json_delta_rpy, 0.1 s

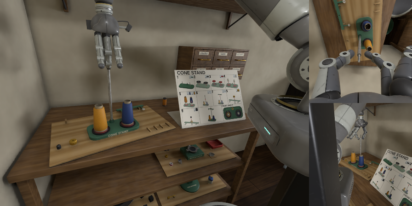R 700 -98 1083, 0 -1 -100, -60 80 0, 28, tips 0 -30 176, 30 124 158, 0 22 177, -30 123 158. Base. Camera 347 447 1170, 24 -89 -38, -96 -28 5

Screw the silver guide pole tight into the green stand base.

{"arm": {"position": {"x": -0.4, "y": -0.1, "z": -0.9}, "grip": 0.21}}
